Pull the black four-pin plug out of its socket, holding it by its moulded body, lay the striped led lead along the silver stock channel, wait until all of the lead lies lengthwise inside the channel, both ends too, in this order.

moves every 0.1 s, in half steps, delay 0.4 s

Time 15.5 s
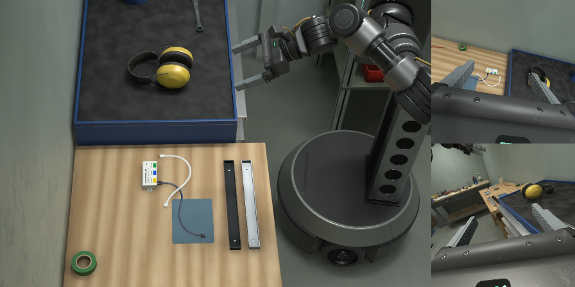C551 R545853694469507405405503531110e604880799 L520809556413550497495498600110e623785516

hold
R500504500 L500504500
R500518500e500518500 L500518500e500518500
R500534500e500536500 L500534500e500534500
R500548500e502548501 L500548500e500548500
R500554500e506550500 L500554500e497552497
R500552500e504548499 L500552500e499550498
R500544500e500544500 L500546500e500544500
R500542500e500542500 L500542500e500542500
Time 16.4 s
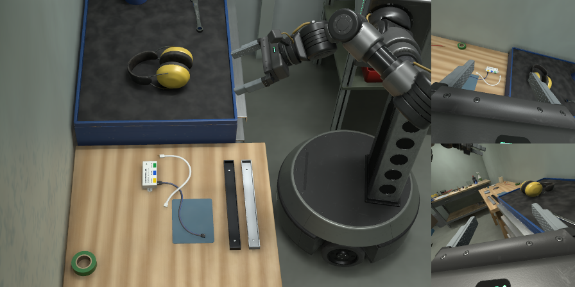C551 R545859694469507405405503531110e604886798 L520815556413550497495498600110e622791516

R500542500e500542500 L502542501e500542500
R500540500e498540499 L500538500e502540501
R500530500e493536502 L500530500e503534505
Re493520502 Le503518505
hold
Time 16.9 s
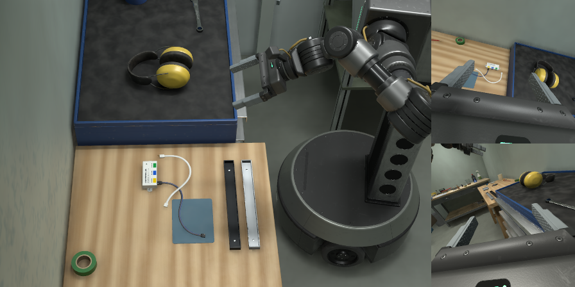C551 R545872694469507405405503531110e605898798 L520828556413550497495498600110e622803516

hold
hold
hold
hold
L492508498499500498500
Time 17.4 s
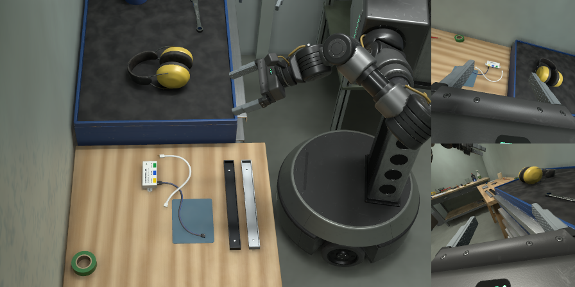C551 R545875694469507405405503531110e604902799 L520831556413550497495498600110e623808516

L483516493497498495500
L466530486495496488500
L453542483492496483460
L441558480491494479460
L437570478491494479460
L437578478490494476500
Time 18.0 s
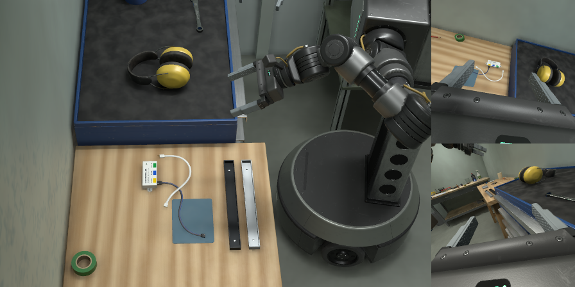C551 R545875694469507405405503531110e604902799 L519833555414551496495499600110e621807517

L439580479492496477500
L441582480494496476500
L446582479497496474460
L448584479499498475460
L449586482501500475460
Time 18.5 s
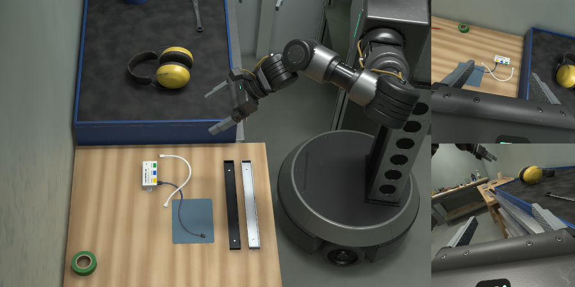C551 R545876694469507405405503531110e604902799 L505848550425565488490508599110e606797524

L453586483505500474470
L459584484508500473500
L464582486509500475500
L466580488509500475500
L470572489510502478500
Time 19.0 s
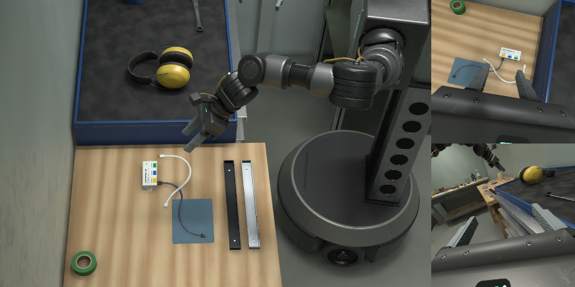C551 R545876694469507405405503531110e604902799 L490870545442580484490513599046e585796533

L475560491509502482500
L485544494506500487500
L490526497504500493500
L496512499
hold
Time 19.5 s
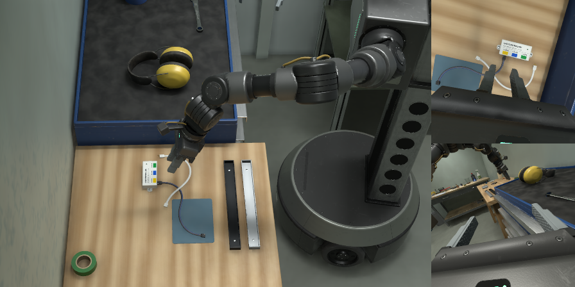C551 R545876694469507405405503531110e604902799 L480892541463593492494506600030e563806543

hold
hold
L498504499500500494500
L494510498501500488500
L492520500504500478500
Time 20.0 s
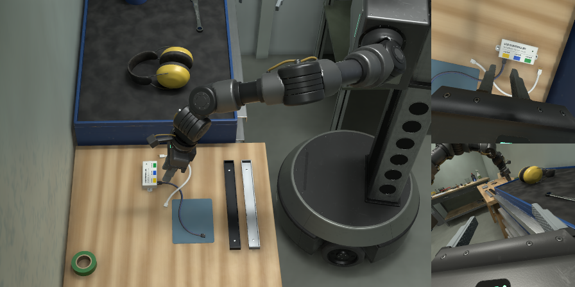C551 R545876694469507405405503531110e604902799 L478897541468595494494504600030e560809545

L488526499506500472500
L487528501506500472500
L489528501504500478500
L496524501503500488500
L498522499502500494500
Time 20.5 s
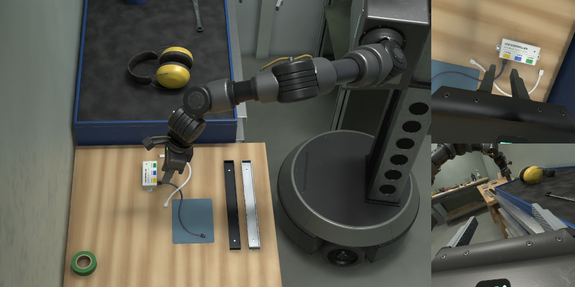C551 R545875694469507405405503531110e604902799 L477900540478598496494503600030e552813553

L501516498
L500510500
L499504502
hold
hold
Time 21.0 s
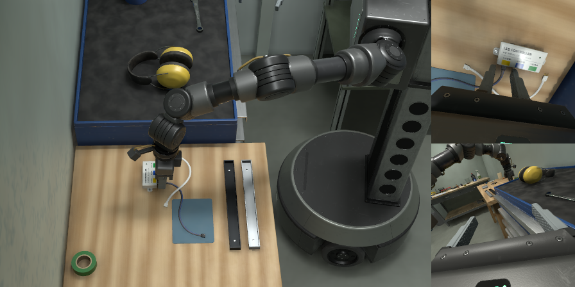C551 R545876694469507405405503531110e604902799 L475906540492600499494500600030e544821560

L501500498500498500470
hold
L500500500500500500500
hold
hold
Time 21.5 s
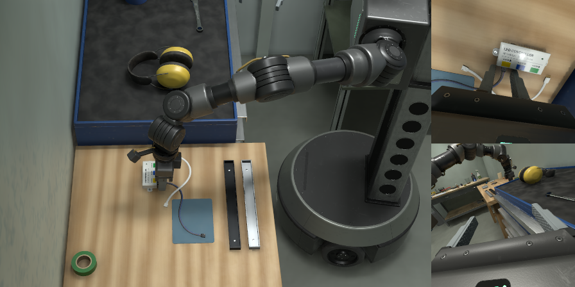C551 R545876694469507405405503531110e604902799 L475907540492600499494500600028e544822561

hold
hold
L504500499
L508500500
L515498500
L520498502
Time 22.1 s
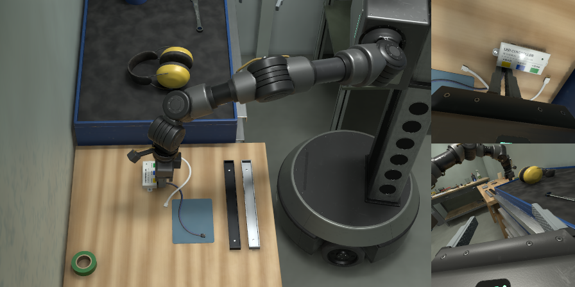C551 R545876694469507405405503531110e604902799 L475907540492600499494500600009e544822561

L520498502
L514498502
L506500500
hold
L502500501
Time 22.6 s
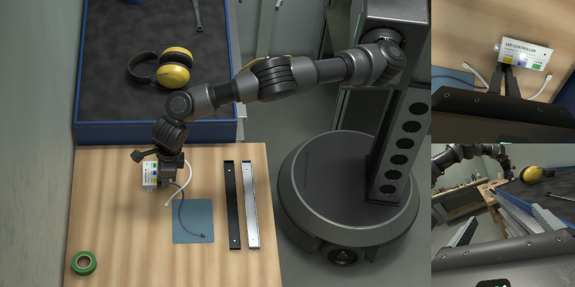C551 R545876694469507405405503531110e604902799 L478907540492600499494500600009e546819558

hold
hold
L500496500499500502500
L500490500499500504500
L500480500498500508500
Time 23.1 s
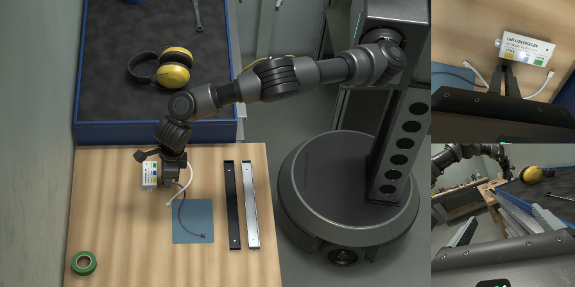C551 R545876694469507405405503531110e604902799 L479907540492600499494500600009e547818557

L499470498497500510500
L493458494496500513500
L486446492493500517500
L477436487492498523500e531468479
L471430484491496525500e530470481
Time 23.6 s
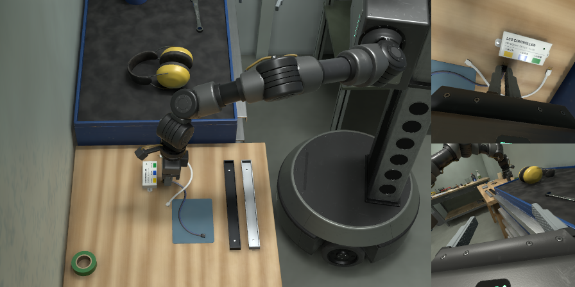C551 R545876694469507405405503531110e604902799 L479905540488599498494501600009e549816556

L467424478491496525500e527472487
L463420475491494525500
L464420473491490525500
L464418471493488525500
L471416471495486524500
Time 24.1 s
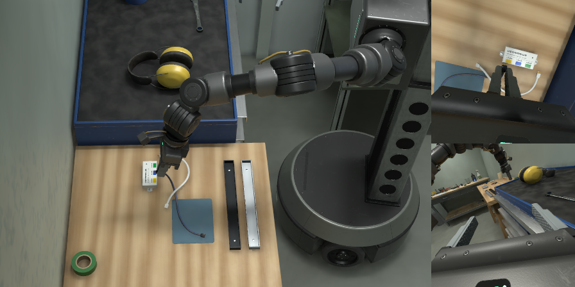C551 R545875694469507405405503531110e604902799 L473887537469595491491507599009e557806551

L477414471497482524500
L485414471498480522500
L492414471500480521500
L496416476503480519500
L502424480504482516500
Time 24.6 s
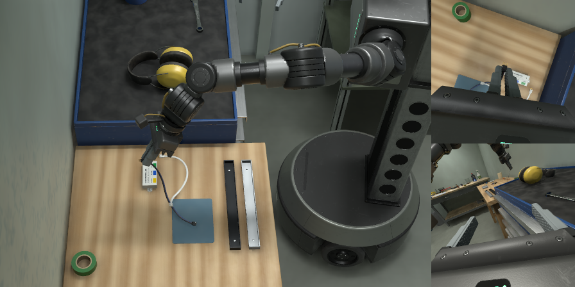C551 R545876694469507405405503531110e604902799 L466868530453586482480509598009e561801550

L504438485503484513500
L505450489501486511500
L504464493502490509500
L501476496
L501490498
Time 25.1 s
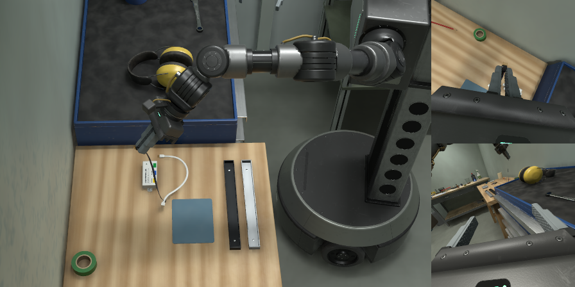C551 R545876694469507405405503531110e604902799 L464848524443578475463503593009e566794550

hold
L500500500
hold
hold
hold
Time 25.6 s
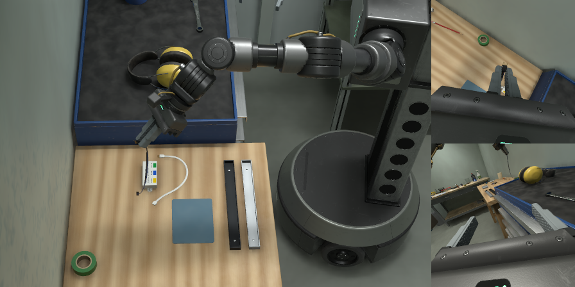C551 R545876694469507405405503531110e604902799 L465841522441575472457500591009e569792550

hold
hold
hold
hold
hold
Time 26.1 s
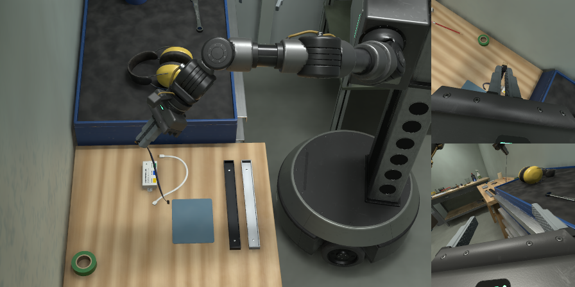C551 R545876694469507405405503531110e604902799 L465841522441575472458500591009e569792550

hold
hold
hold
hold
hold
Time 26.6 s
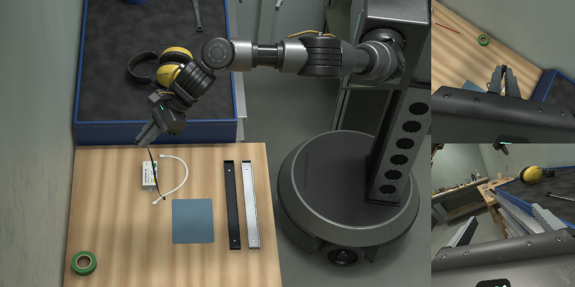C551 R545876694469507405405503531110e604902799 L465841522441575472458500591009e569792550

hold
hold
hold
hold
hold
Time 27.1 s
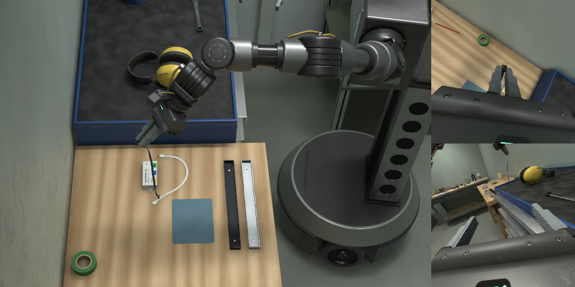C551 R545876694469507405405503531110e604902799 L465841522441575472458500591009e569792550

hold
hold
hold
hold
hold
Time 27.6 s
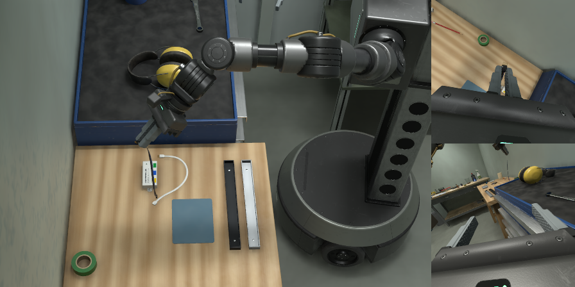C551 R545876694469507405405503531110e604902799 L465841522441575472458500591009e569792550

L502500501500498500500
L506498502502496501500
L509496505501496502500
L519496507503494503500
L526496509506490502500
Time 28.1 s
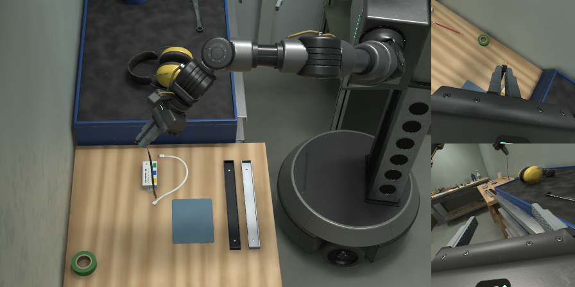C551 R545876694469507405405503531110e604902799 L465841522441575472457500591009e569792550

L536494512508486502500
L543494516510482503500
L552496521512478501500e535492479
L560498523514474502500
L568500525516472502500
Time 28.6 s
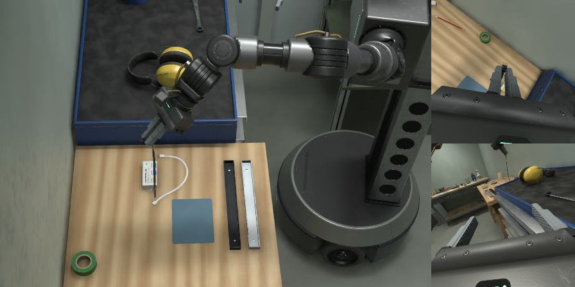C551 R545876694469507405405503531110e604902799 L469840524441575471452497588009e572790548

L575500529516470502500
L579502530518468503500
L581504531518466501500
L579506530518466501500e538480496
L579508530518468501500e541474503
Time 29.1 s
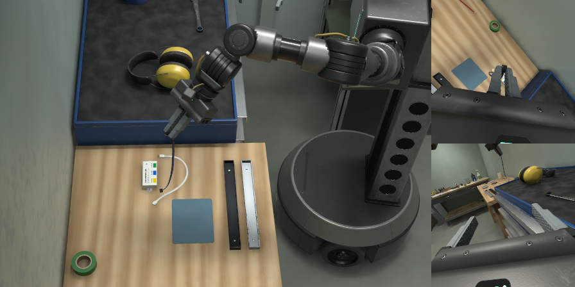C551 R545876694469507405405503531110e604902799 L486839530446577467433484572009e583787542

L579508530518468501500e543470508
L581510531518466501500e543470510
L579508530518466501500e544468514
L577510530516468500500e542474512
L572508526516470500500e538482506
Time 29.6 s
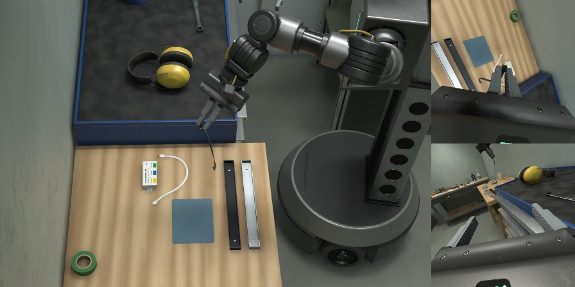C551 R545876694469507405405503531110e604902799 L506841538453581465416472547009e595782541

L566508525515472500500e532492498
L556506522515476500500e527494499
L547506517512478501500e528488506
L539504515508482500500e526484511
L532504513506486500500e522486512
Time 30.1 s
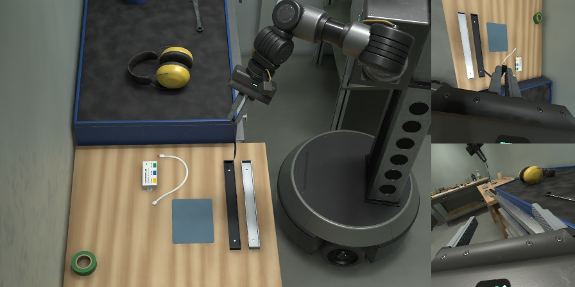C551 R545876694469507405405503531110e604902799 L525843546461585465408466518009e605777542

L522502510504492499500e515492506
L513502506504494501500e510496501
L506502502
hold
hold
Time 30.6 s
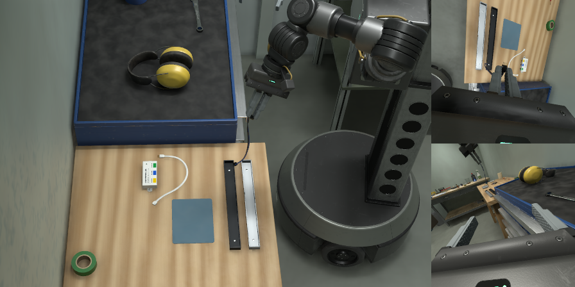C551 R545876694469507405405503531110e604902799 L534844549465587466407464503009e610774544

hold
hold
hold
hold
hold
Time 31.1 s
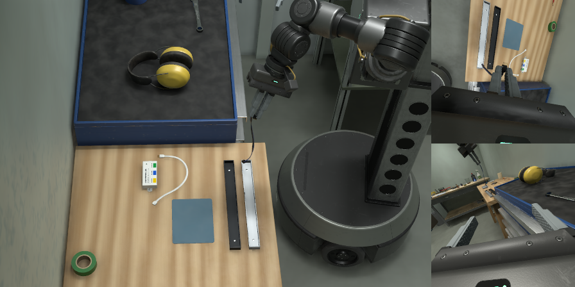C551 R545876694469507405405503531110e604902799 L535844550465587466407464501009e612774544

hold
hold
hold
hold
L502500501
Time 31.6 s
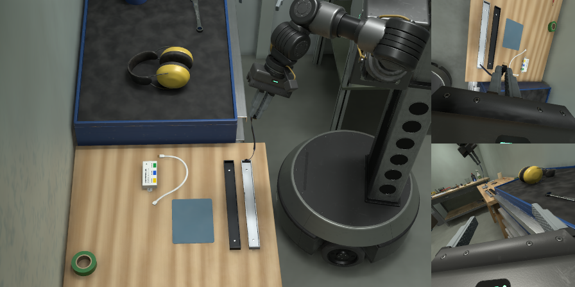C551 R545876694469507405405503531110e604902799 L535844550465587466407464501009e611774544

hold
L502504499501500498500
L503506497
L503510497
L502514499
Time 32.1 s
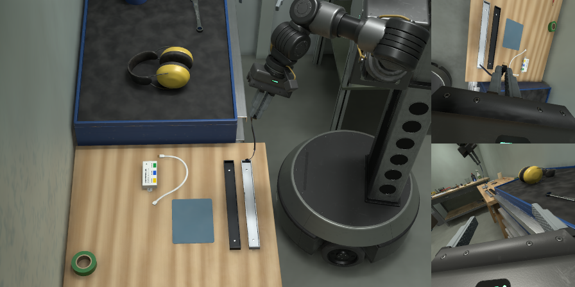C551 R545876694469507405405503531110e604902799 L535844550465587466407464501009e612774544

L502518499
L501520498
L497520487499500498500
L492520475499500496500
L487522457500498494500
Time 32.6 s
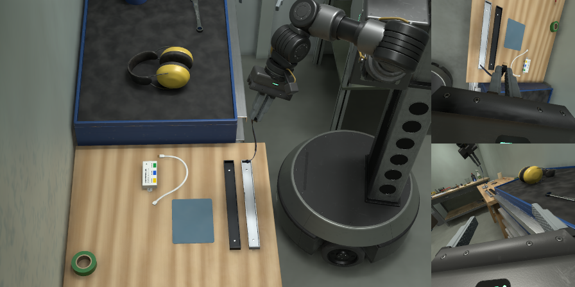C551 R545876694469507405405503531110e604902799 L535847549466588466407464501009e611775543

L485524442498498491500
L484530425498498491500
L483538419500498492500e487518486
L489548414503498490500e488520484
L493554413505498489500
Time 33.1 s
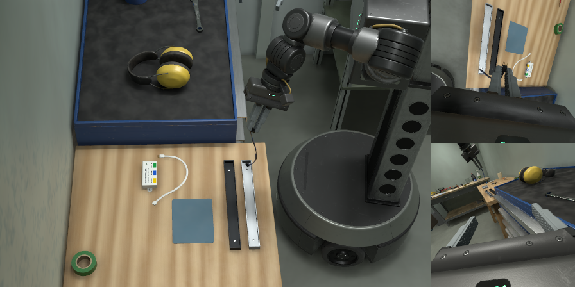C551 R545876694469507405405503531110e604902799 L534852543470589466405468500009e609778540

L502562418507498490500
L511570422510500488500
L524574430512500487500
L532576438514500487500
L537578448513498489500
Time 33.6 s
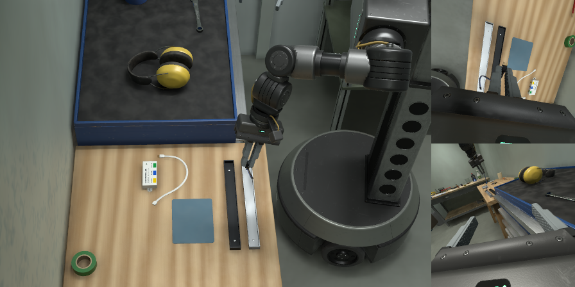C551 R545876694469507405405503531110e604902799 L531864522479592468403477498009e605784534

L538578454513498489500
L530580461516500488500
L520580466518500488500
L509574474516500488500
L501562482513500489500
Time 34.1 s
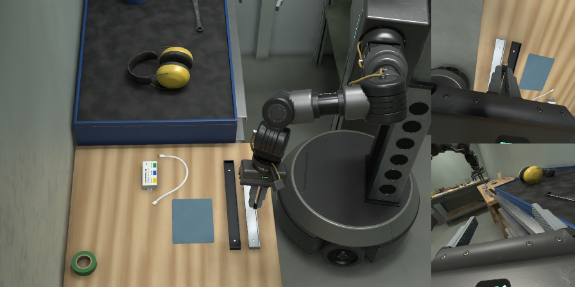C551 R545876694469507405405503531110e604902799 L538883505489597479401488495009e604798524

L492544492508500492500
L485528496505500495500
L484514500502500499500
L486506498
L492500500
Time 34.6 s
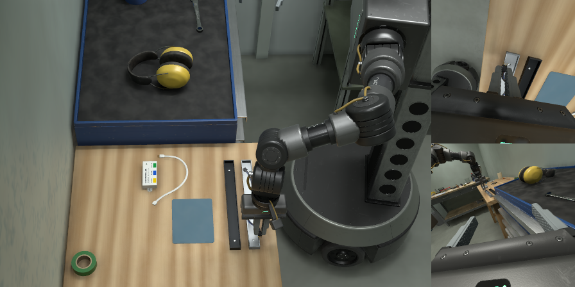C551 R545876694469507405405503531110e604902799 L541902498499600493400499494009e599810519

hold
hold
hold
L500500500500500500510
L500500500500500500508
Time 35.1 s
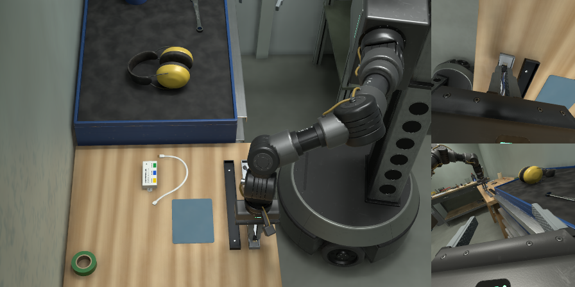C551 R545876694469507405405503531110e604902799 L538905498501600495400500495009e593812521

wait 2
L500496500
L500488500
L502476501499500502504
L503464503496500505500
L505456505491500510510
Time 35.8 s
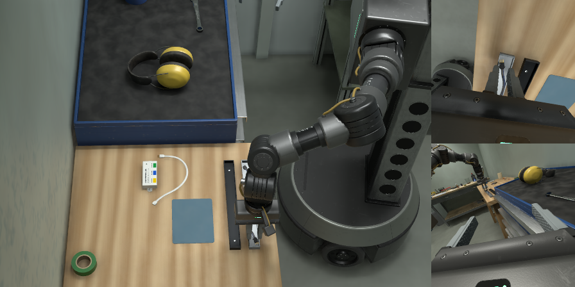C551 R545876694469507405405503531110e604902799 L538905498501600495400500495017e593812520

L507452510483500516500
L509454511478500519505
L511456511478500521500
L511456511475502522506
L511456513475502524500
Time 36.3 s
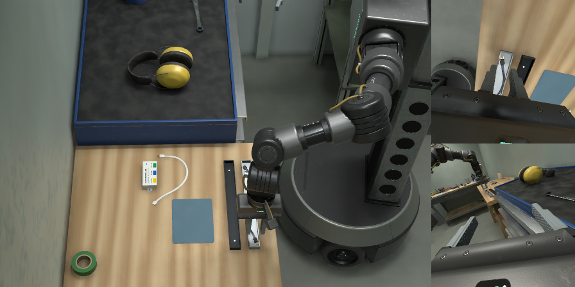C551 R545876694469507405405503531110e604902799 L538898498497600492400496495027e597809520

L511456513475500524506
L511456513475500524500
L511458513475500522504
L509460511478500521500
L508468508481500516500
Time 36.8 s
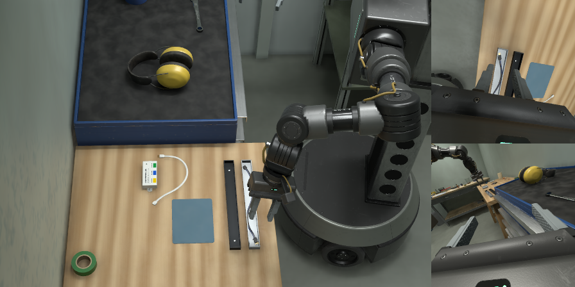C551 R545876694469507405405503531110e604902799 L541885501476592469403474499044e617803519

L505478505487500511500
L503488505492500506500
hold
L500500500500500500503
hold
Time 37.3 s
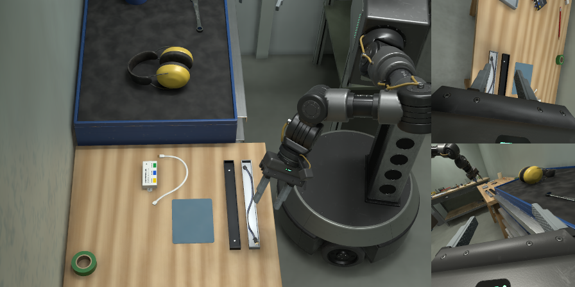C551 R545876694469507405405503531110e604902799 L544876504461579453409459505048e625800520

L500500500
hold
hold
hold
hold
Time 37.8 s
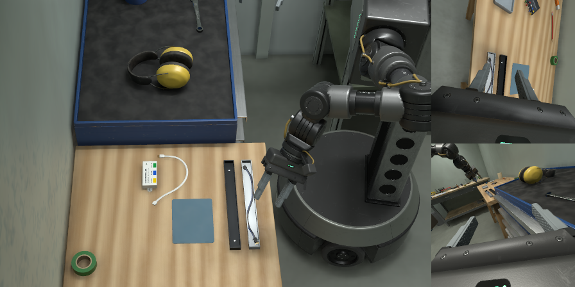C551 R545876694469507405405503531110e604902799 L544875504459577451410456506051e625799521

hold
hold
hold
hold
hold
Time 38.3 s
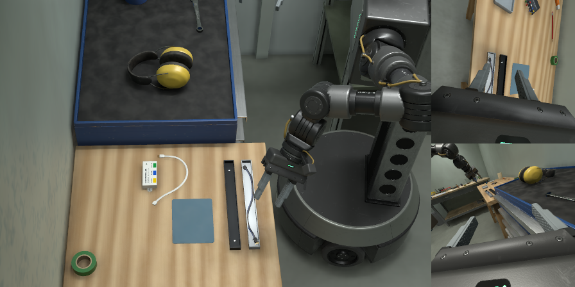C551 R545876694469507405405503531110e604902799 L544875504459577451410457506051e625799521

hold
hold
hold
hold
hold
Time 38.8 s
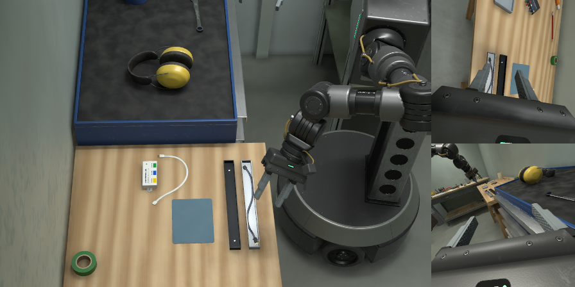C551 R545876694469507405405503531110e604902799 L544875504459577451410457506051e625799521

hold
hold
hold
hold
hold
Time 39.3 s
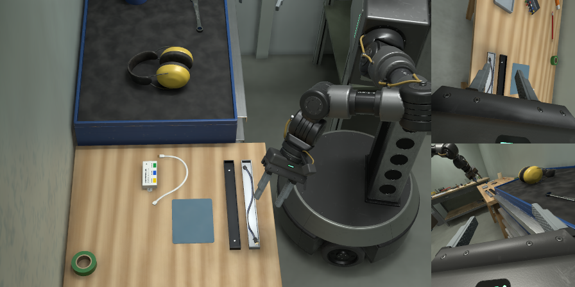C551 R545876694469507405405503531110e604902799 L544875504459577451410457506051e625799521

done
